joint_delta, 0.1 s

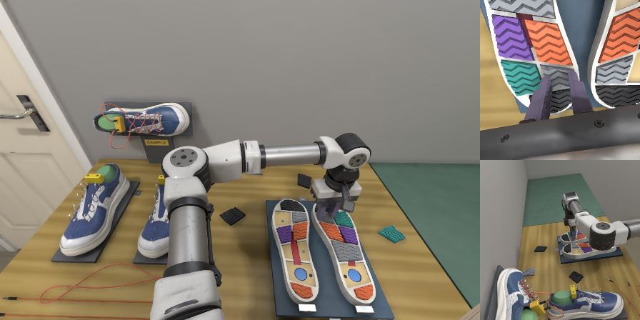R joints 6 94 88 104 85 91 89, 507 -423 864, 0 -1 -100, 32 95 -1, 24. Torso joints 568. Base. Camera 249 -35 1372, 72 -32 -62, -40 -91 0

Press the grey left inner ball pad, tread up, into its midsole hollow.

R500498503500503498500500 B500500500
